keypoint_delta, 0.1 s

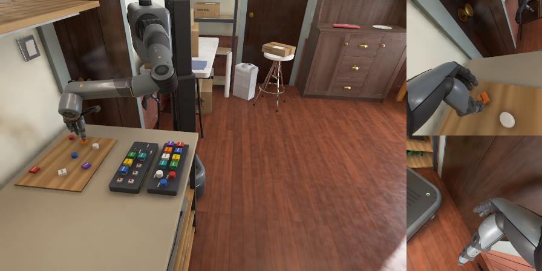R -395 900 1676, 23 97 8, -90 25 -35, 96, tips 17 -13 122, 29 106 123, 6 107 125, -18 107 121. L -532 609 864, -2 100 2, 62 3 -79, 37, tips 17 -20 123, 26 -74 124, 6 -73 124, -13 -40 67. Base. Camera 1468, 0 58 82, 100 -1 0

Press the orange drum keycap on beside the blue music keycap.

R500500500 L500505501498500499498500499t500500500i500499500m500500500r500500499 B500500500
